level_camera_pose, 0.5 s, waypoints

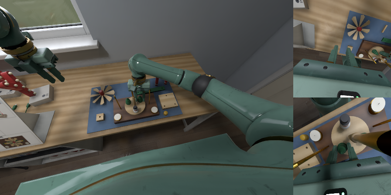R -38 491 289, 0 95 -30, -100 0 -1, 30. L -377 309 279, 0 100 0, 98 0 21, 26. Base. Camera 568, 0 85 52, 100 0 0
R491623322500595470400500499030 L406577320500600500598500521026 B500500500

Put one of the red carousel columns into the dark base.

R490620323500595470400500499045
